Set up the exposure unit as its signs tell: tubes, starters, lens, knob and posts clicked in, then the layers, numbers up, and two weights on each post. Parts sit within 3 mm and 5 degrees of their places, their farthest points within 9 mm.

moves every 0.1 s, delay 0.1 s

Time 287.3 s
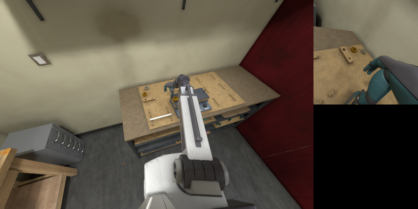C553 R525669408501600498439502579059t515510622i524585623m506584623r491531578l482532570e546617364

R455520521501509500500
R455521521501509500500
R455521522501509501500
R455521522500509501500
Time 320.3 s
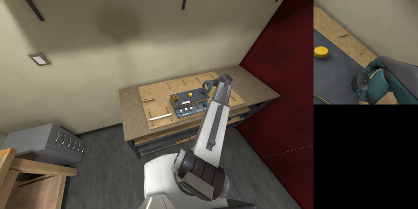C553 R614673421500600499471501596041t515517622i524573623m506572623r492529564l483531556e612622375

R500500501t500515497i499493499m501492497r500500499
Rt500505499i500498500m500497499
Rt500499500i500501500m500501500r499500500
Rr499500500
Rt500499500i500501500m500501500r500500499
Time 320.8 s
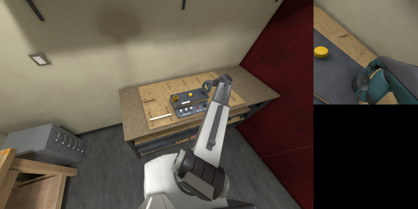C553 R614674421500600499471501596044t515515622i524574623m506573623r492529565l483531556e613622375

Ri500501500m500501500r500500499
Rt500497500i500503500m500503500
Rt500494500i500507500m500508500r500500503l500500503
Rt500495500i500507500m500509500r500501507l500500508
Rt500499500m500506500r500501505l500500507
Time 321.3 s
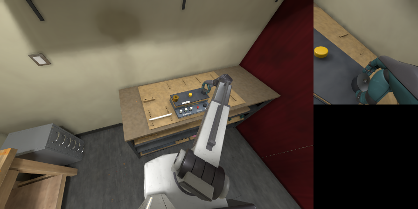C553 R614674421500600499471501596053t515511622i524579623m506579623r492529566l483530558e613622375

Rr500501503l500501509
Rt500502500r500501503
R500499500i499501500l500501505
R500493500r499501503l500502505
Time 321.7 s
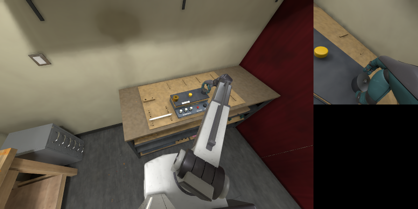C553 R614674421500600499471501596056t515511622i524582623m506583623r492530573l482531566e613622375

R499486501r499501503l500501502
R499483501l500501502
R499484501r500500502l500501502
R500491500
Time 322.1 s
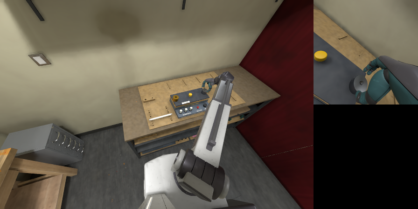C553 R614669421500600499471501596056t515512622i523583623m506583623r491531577l482532569e612618375

hold
R500500501
hold
R499498501t500499500i500501500m501501500
R499490499t500496500i500505500m501505500
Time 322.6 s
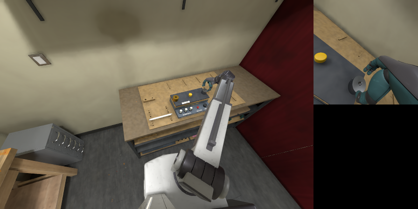C553 R614666421500600499471501596056t515512622i523583623m506583623r491531578l481533570e612616375

R498479496t500492500i500508500m500508500
R494470487t500489500i500510499m500511500
R490467476i500507499
R486470466i500504499
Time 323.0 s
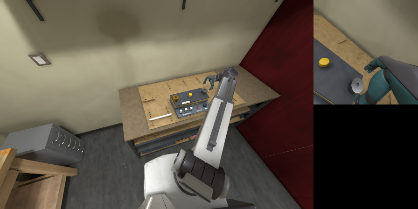C553 R612656417500600499471501596074t515503622i523592622m506592623r491531578l481533570e611609372

R483475459
R481478457
R482479459
R486484468
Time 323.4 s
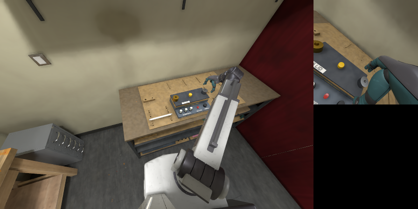C553 R605645400500600500471500596080t515500622i523594622m506595623r491531578l481533570e604599356

R491490478
R495495490
hold
R500500501
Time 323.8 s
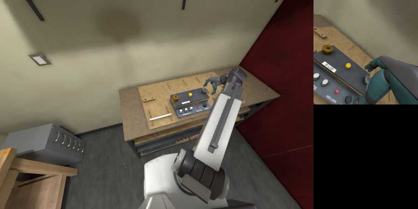C553 R601641391500600499471501596080t515500622i523594622m506595623r491531578l481533570e599595346

hold
hold
hold
hold
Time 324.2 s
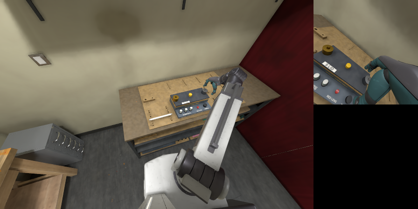C553 R601641391500600499471501596080t515500622i523594622m506595623r491531578l481533570e599595346

hold
hold
hold
hold
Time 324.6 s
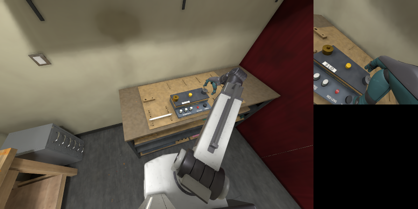C553 R601641391500600499471501596080t515500622i523594622m506595623r491531578l481533570e599595346

done
